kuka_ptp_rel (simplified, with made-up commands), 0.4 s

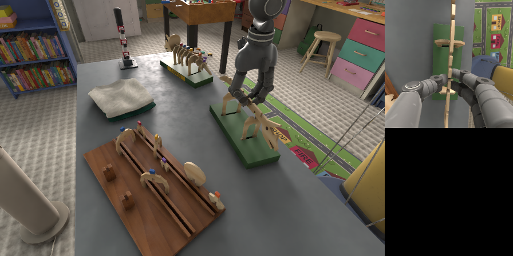R joints 115 30 -125 119 -64 12 -12, 632 -152 145, -7 -6 -100, -99 -10 7, 0, tips 0 -12 176, 15 11 177, -15 11 178. Torso joints 665. Camera 913 324 500, -17 -72 -67, -98 21 2

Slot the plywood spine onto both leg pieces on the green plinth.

PTP_REL {A1 -0.50, A2 -1.40, A3 -0.21, A4 -0.25, A5 -0.73, A6 -0.84, A7 1.01}
SET_thumb({thumb_x 0.0, thumb_y 1.2, thumb_z -1.1})
